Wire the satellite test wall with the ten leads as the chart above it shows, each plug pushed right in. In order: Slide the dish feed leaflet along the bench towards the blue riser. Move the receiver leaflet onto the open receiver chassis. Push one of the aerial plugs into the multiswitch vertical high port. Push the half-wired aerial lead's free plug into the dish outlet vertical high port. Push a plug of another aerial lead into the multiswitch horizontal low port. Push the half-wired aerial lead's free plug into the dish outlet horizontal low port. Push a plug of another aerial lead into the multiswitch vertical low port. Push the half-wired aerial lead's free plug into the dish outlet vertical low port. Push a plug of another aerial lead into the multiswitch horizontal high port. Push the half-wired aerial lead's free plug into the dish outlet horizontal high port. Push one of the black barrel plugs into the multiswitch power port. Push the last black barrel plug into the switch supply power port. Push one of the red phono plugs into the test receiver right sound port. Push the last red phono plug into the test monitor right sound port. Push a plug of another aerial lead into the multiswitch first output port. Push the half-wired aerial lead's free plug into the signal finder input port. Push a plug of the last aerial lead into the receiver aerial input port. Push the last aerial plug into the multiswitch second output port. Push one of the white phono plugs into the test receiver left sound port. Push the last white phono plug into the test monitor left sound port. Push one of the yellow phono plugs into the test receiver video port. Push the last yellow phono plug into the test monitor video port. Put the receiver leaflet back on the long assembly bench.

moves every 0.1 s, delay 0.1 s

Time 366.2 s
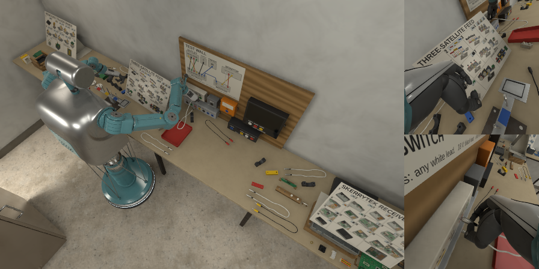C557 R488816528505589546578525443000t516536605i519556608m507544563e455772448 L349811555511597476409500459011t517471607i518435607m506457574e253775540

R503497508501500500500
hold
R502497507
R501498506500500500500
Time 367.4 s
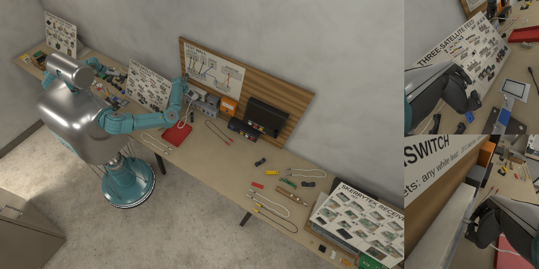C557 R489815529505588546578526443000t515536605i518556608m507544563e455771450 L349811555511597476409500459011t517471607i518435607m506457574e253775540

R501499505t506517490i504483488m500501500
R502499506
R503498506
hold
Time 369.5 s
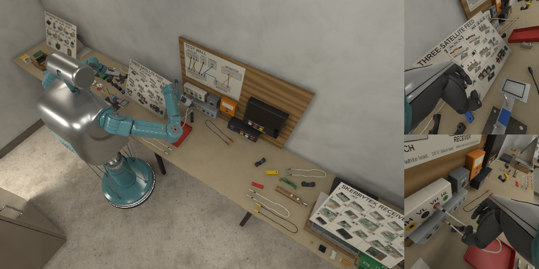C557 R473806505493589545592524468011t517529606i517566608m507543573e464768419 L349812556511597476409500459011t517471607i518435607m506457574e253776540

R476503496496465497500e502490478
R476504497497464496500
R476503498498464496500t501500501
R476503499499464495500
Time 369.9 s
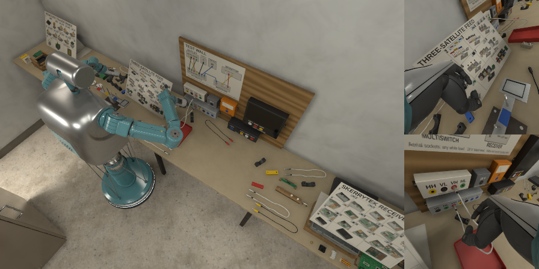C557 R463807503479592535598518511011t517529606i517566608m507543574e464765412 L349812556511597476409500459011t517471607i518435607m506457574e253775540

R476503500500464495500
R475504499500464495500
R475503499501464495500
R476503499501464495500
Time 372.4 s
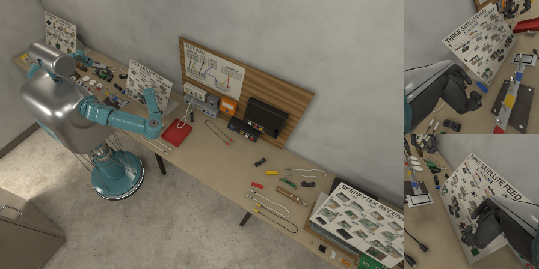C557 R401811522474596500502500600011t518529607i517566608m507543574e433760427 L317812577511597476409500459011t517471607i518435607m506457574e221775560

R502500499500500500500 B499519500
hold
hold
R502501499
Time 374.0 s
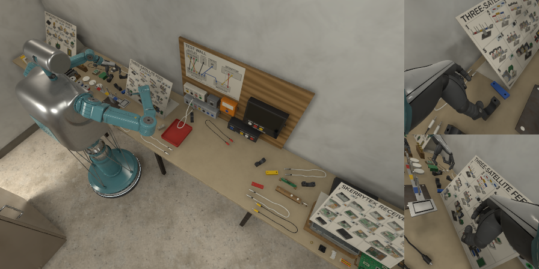C557 R398811524474596500502500600011t518529607i517566608m507543574e429760429 L335826598517595474417499444042t514492619i515414620m506457574e242788566

L540528535499491498500
L538528534499490499500t501501501
L532528529500491499500
L524526523501493499500
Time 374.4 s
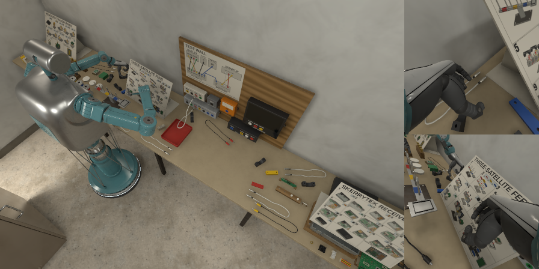C557 R398811524474596500502500600011t518529607i517566608m507543574e429760429 L351838612522594474425499434044t514493620i515413621m506457574e263789567

L514521514501496499500
L507515506
L502508502
hold
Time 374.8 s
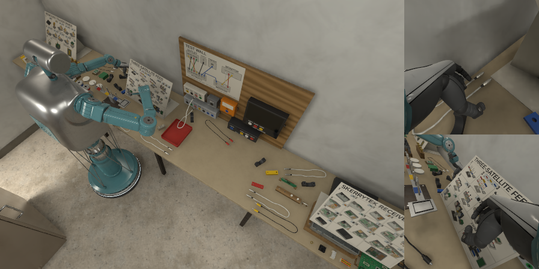C557 R398811524474596500502500600011t518529607i517566608m507543574e429760429 L355845616523594475427500432044t515493620i515413621m506457574e271788566

hold
L501501500499498499500t500498498i500503496
L503503500498497499500t501493490i501508488
L505504499498495498500t501488487i501511488
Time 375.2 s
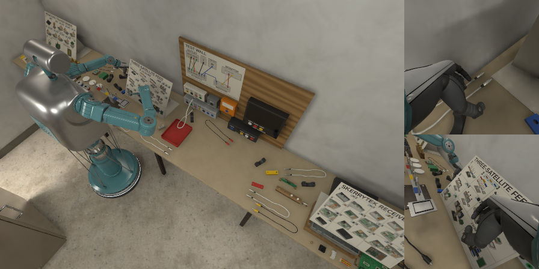C557 R398811524474596500502500600011t518529607i517566608m507543574e429760429 L355845616525593474429500430039t515490617i515417616m506457574e272788566

L507504499498494497500t501490489i501510492
L507506498497494496500t501491494i501510497
L507506498497494496500t501492498i501506499
L507505498497493497500t502491500i501505500
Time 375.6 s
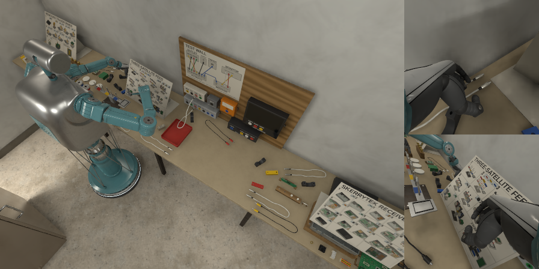C557 R398811524474596500502500600011t518529607i517566608m507543574e429760429 L358847615531591473434500425022t516479607i517429608m506457574e273789564

L507505498497493497500t501493500i501505500
L507505499497494496500t500501499i501505498m500500499
L507505498497494496500t499504500i500502500m499500500
L507505498498493496500t500500499i500501500m499500500
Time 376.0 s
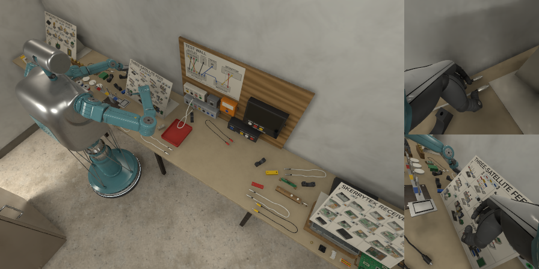C557 R398811524474596500502500600011t518529607i517566608m507543574e429760429 L362849614538588472442500419013t517474606i518435607m506457574e275791562

L507506498498493496500t501497500m500500501
L507505498498494496500t501497500m501500500
L507505498498494496500t500494498i501507497m501500498
L506507499498495497500t500499500i500501500m500499500
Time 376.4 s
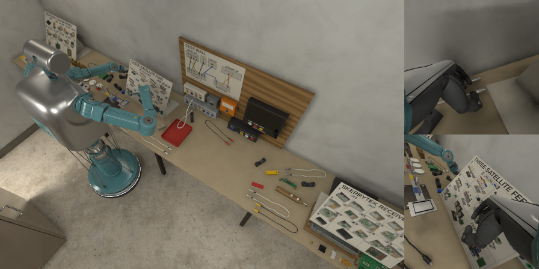C557 R398811524474596500502500600011t518529607i517566608m507543574e429760429 L365851614546585474450500413012t518472606i518435607m506457574e277793560

L504510498499496498500t500497499i500503499m500500499
L502510498t500502501i499497502m500500501
L499510496500499500500t500499501i500501501
L497508494t500497501i500504501
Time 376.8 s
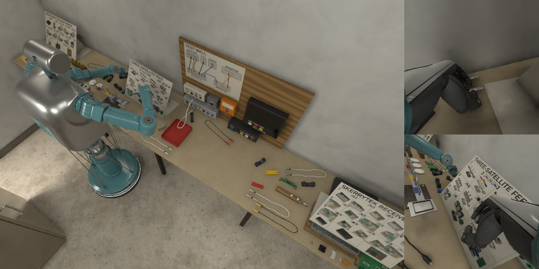C557 R398811524474596500502500600011t518529607i517566608m507543574e429760429 L366855613549583475454500411008t518470606i518437607m506457574e280793558

L496506493
Lt500496500i501505500
L499502498t500497500i501505500
Lt500497500i500500499
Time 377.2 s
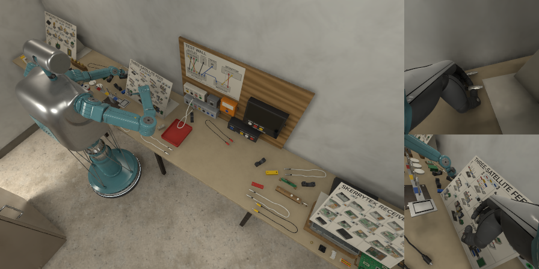C557 R398811524474596500502500600011t518529607i517566608m507543574e429760429 L365857611550583475454500411003t518467607i518441608m507457574e278795557

Lt500495497i501507496m500500499
Lt501487493i502514492m500500497
Lt502482488i504519488m500500497
Lt502482489m500500497
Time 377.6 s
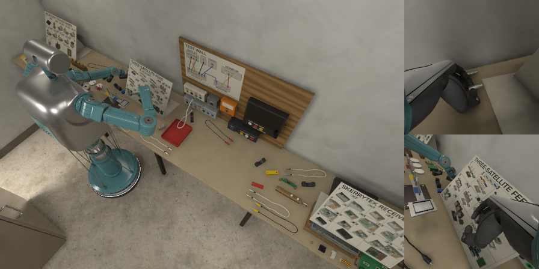C557 R398811524474596500502500600011t518529607i517566608m507543574e429760429 L365857610549583475454500411000t518465606i522444607m507457571e278795557

Lt502481489m500500497
Lt502482489m500500497
Lm500500497
hold
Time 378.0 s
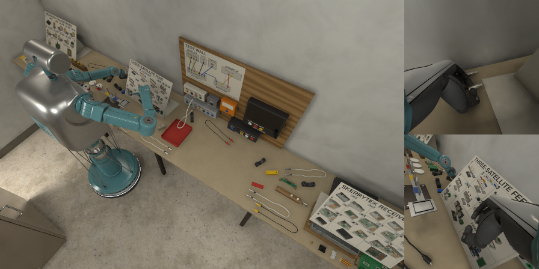C557 R398811524474596500502500600011t518529607i517566608m507543574e429760429 L365857610549583475454500411000t518464606i519444607m507456568e278795556

Li504518489m500500497
hold
L500500500m500500497
L499497500
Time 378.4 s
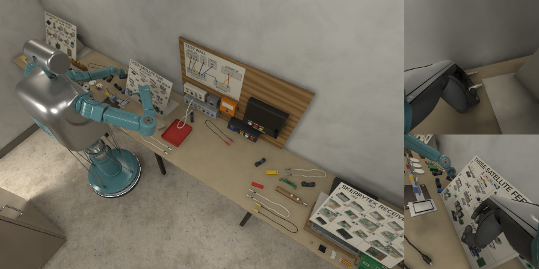C557 R398811524474596500502500600011t518529607i517566608m507543574e429760429 L365857610549583475454500411000t518464606i519444608m507456565e278795556

L499491500500500499500
L498482500t501486492i503514491m500499499
L494471500499501498500t501490494i502511493m500499498
L488460499498502496500t501493496i502508495e469502507
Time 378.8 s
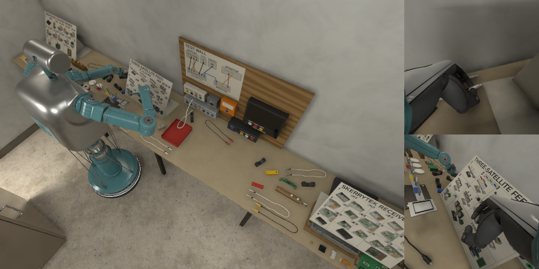C557 R398811524474596500502500600011t518529607i517566608m507543574e429760429 L365852610550583475454501411000t518464606i519444608m507456563e275796557

L483449499498502493500t501491495i501510494m500499499e463501508
L479443499498502490500t502489493i499511493e462499507
L480438501498501489500t502487492i500512492e466495507
L483436503497500488500t502485491i501514491m500500501
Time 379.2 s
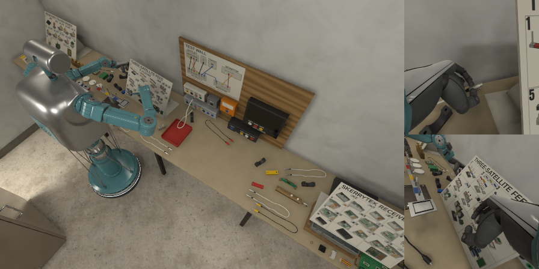C557 R398811524474596500502500600011t518529607i517566608m507543574e429760429 L356826610560575472453505412000t518465606i519444608m507455562e257796560

L487435504497500488500t502483490i504515490
L490435503497500488500t502482489i504517488
L493434500496500489500
L495434498495501490500i504517488
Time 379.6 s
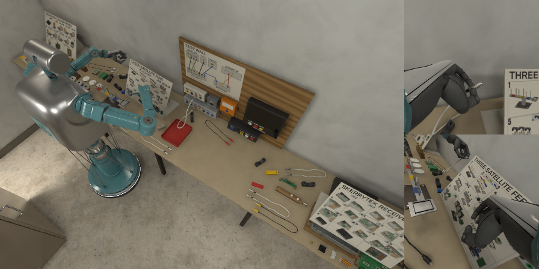C557 R398811524474596500502500600011t518529607i517566608m507543574e429760429 L352801611571564470455508411000t518464606i519444608m507455563e251794563

L497434497495501490500
L499435496495501491500
L501434496496501492500t502484491i504515490
L504434497496501492500t501486492i503514491
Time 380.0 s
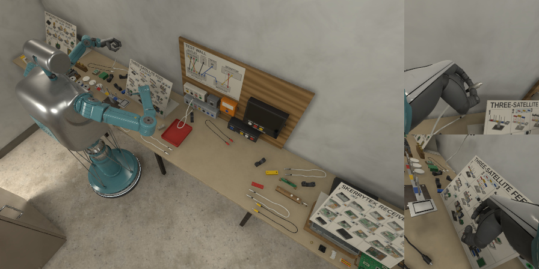C557 R398811524474596500502500600011t518529607i517566608m507543574e429760429 L352771610579551465455508411000t518464606i519444608m507455563e251788568

L505434496497501493500t501485491i503515490
L504434496498501495500t502483490i504516489
L503433496498501497500t502482489i504517488
L502433496
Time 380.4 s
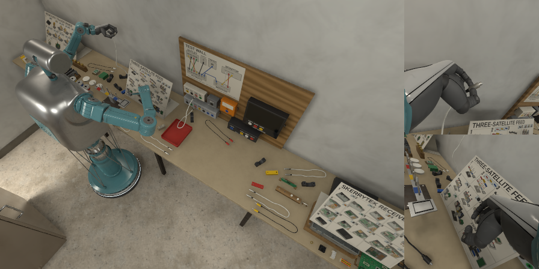C557 R398811524474596500502500600011t518529607i517566608m507543574e429760429 L353739608582542462454508412000t518464606i519444608m507455563e259774577

L502434496
L501434496
L499437493
L496443488501503500500
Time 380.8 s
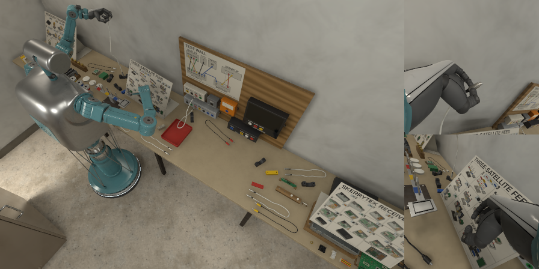C557 R398811524474596500502500600011t518529607i517566608m507543574e429760429 L354714606582542461454508412000t518464606i519444607m507455563e266759582

L491456478500508501500
L484471468500513501500t502484491i504516490
L478483459500516502500t502483490i504516489
L475489454500519502500t501485491i503515490
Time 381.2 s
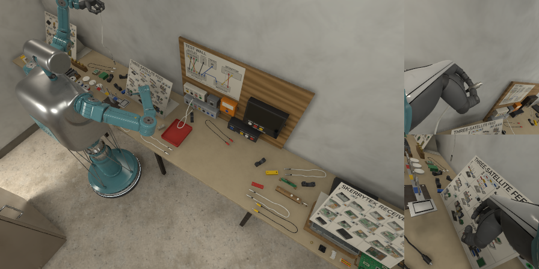C557 R398811524474596500502500600011t518529607i517566608m507543574e429760429 L347696592574543448439507421000t518464606i519444608m507455563e269744584

L474492451500521502500t502483490i504516489
L473493450500521503500t502482489i504517488
L473493450500521503500
L473493450500522503500
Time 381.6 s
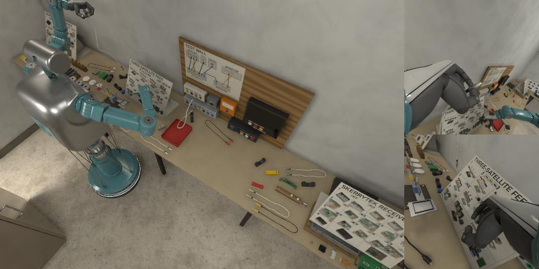C557 R398811524474596500502500600011t518529607i517566608m507543574e429760429 L337694572556546431421505439000t518464606i519444608m507455563e268743584

L474493450501522503500
L474493450501522503500e502490500
L474493451501521503500e499489500
L475493454500520502500e504490499
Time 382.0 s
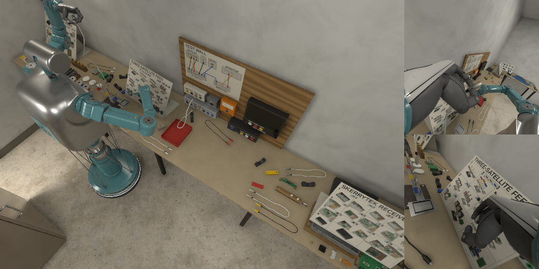C557 R398811524474596500502500600011t518529607i517566608m507543574e429760429 L325691550530548418406502467000t518464606i519444608m507455563e270740584

L480494462500517502500
L487496473500512501500
L493498485500507501500
L497499494t501486492i503514490m500500499
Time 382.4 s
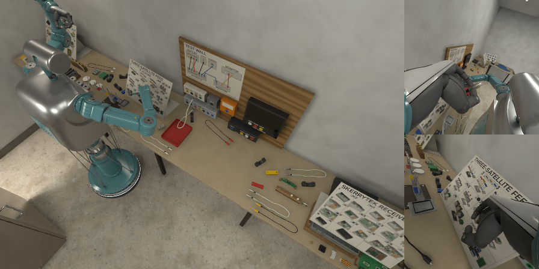C557 R398811524474596500502500600011t518529607i517566608m507543574e429760429 L316688535511550414401500488000t518464606i519444608m507455563e272736583

L499500499500501500500t501490495i502510493
Lt501493496i502508495
hold
B500499500
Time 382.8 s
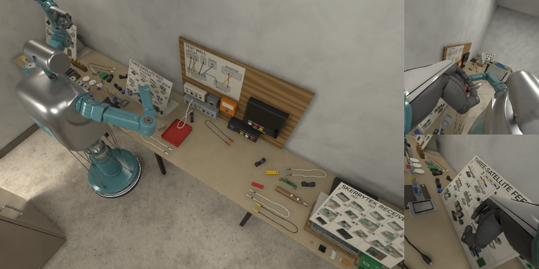C557 R398811524474596500502500600011t518529607i517566608m507543574e429760429 L316688535510550414401500489000t518465606i519444608m507455562e273736583

B500496500
B500491500
B500486500
B500481500
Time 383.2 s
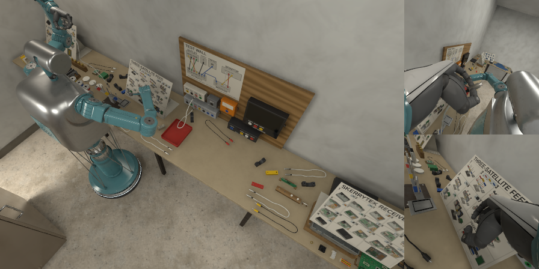C557 R400811522474597500502500600011t518529607i517566608m507543574e430760428 L318688534510550414401500489000t518465606i520444608m507455562e274736582

B500475500
B500470500
B500466500
B501462500
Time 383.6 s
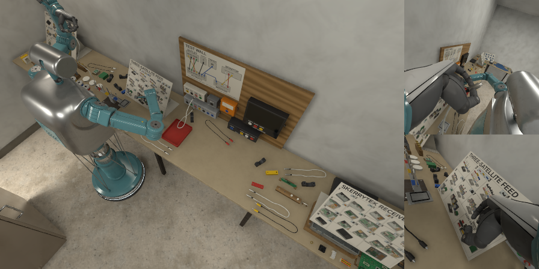C557 R412811515474596500502500600011t518529607i517566608m507543574e442760420 L329688526510550414401500488000t518465606i520444608m507455562e286736574

B501457500
B500452500
B500449500
B500445500
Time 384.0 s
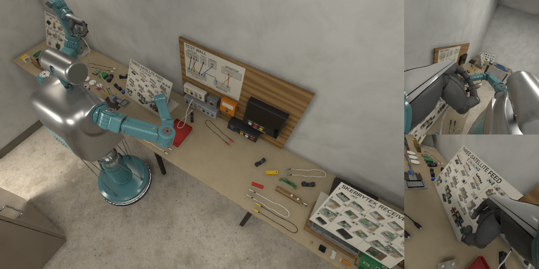C557 R427811505474596500502500600011t518529607i517566608m507543574e455760412 L345688516510550414401500488000t518465606i520444608m507455562e299736566

B500442500
B501439500
B501436499
B500434499
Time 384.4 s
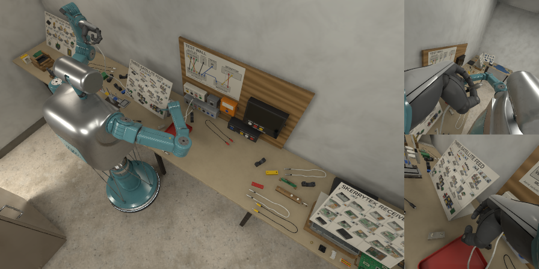C557 R452811488474596500502500600011t518529607i517566608m507543574e483760393 L370688499510550414401500489000t518465606i520444608m507455562e327736548

B500432500
B500431500
B501430500
B501429500
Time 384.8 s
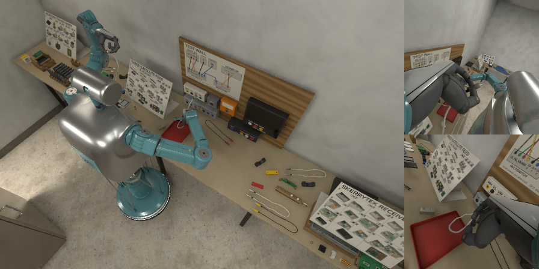C557 R475811473474596500502500600011t518529607i517566608m507543574e502760380 L393688484510550414401500489000t518465606i520444608m507455562e346736535

B501428500
B500428500
B500428500
B500429500
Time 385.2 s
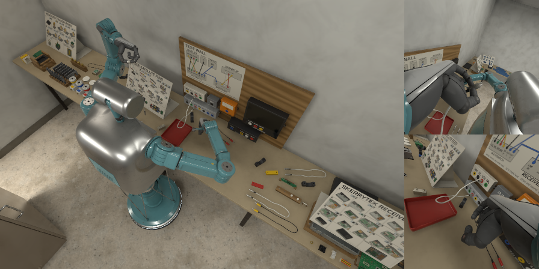C557 R502811455474596500502500600011t518529607i517566608m507543574e529760363 L420688466510550414401500489000t518465606i520444608m507455562e373736517

B501430500
B501432500
B500434500
B500437500
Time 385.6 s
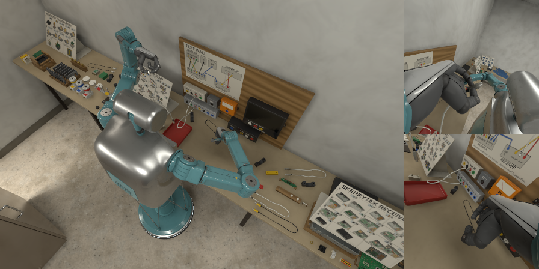C557 R528811438474596500502500600011t518529607i517566608m507543574e556760345 L446688449510550414401500489000t518465606i520444608m507455562e400736500

B500439499
B500442499
B501445500
B501449500
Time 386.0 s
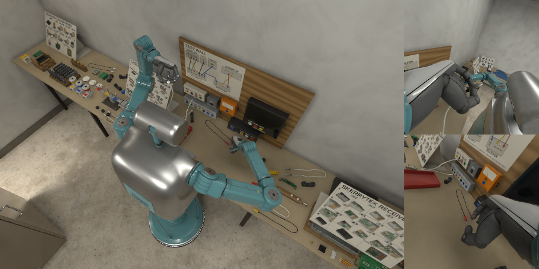C557 R551811423474596501502500600011t518529607i517566608m507543574e579760330 L469688434510550414401500489000t518465606i520444608m507455562e423736484

B500453500
B500457500
B500461500
B500466500
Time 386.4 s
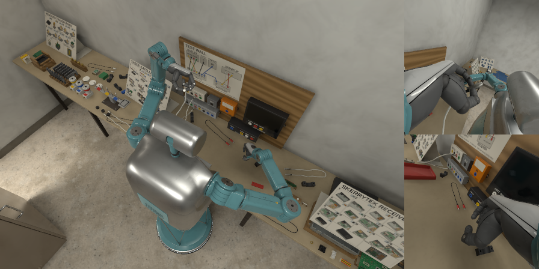C557 R568811411474596501502500600011t518529607i517566608m507543574e597760318 L486688423510550414401500489000t518465606i520444608m507455562e441736472

B500471500
B501476500
B500480500
B500485500
